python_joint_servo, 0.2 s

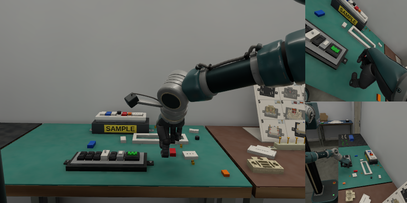R joints -14 57 -35 120 -1 -49 63, 342 -217 47, -1 0 -100, 100 3 -1, 20, tips 17 22 106, 17 72 107, 6 43 74, -10 40 66, -22 39 60. Torso joints 874. Base. Camera -224 -176 309, 98 -1 -19, -1 -100 2
arm.servo_j([-0.251, 0.989, -0.618, 2.093, -0.018, -0.858, 1.094])
arm.gripper.move(0.020)
arm.move_thumb(0.017, 0.022, 0.106)
arm.move_index(0.017, 0.072, 0.107)
arm.move_middle(0.006, 0.043, 0.074)
arm.move_ring(-0.010, 0.040, 0.066)
arm.move_little(-0.022, 0.039, 0.060)
torso.move(0.874)
base.move(0.000, 0.000, 0.000)

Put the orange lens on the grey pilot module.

arm.servo_j([-0.351, 1.106, -0.548, 2.049, -0.012, -0.704, 1.157])
arm.move_middle(0.006, 0.044, 0.074)
arm.move_ring(-0.010, 0.040, 0.065)
arm.move_little(-0.021, 0.039, 0.059)
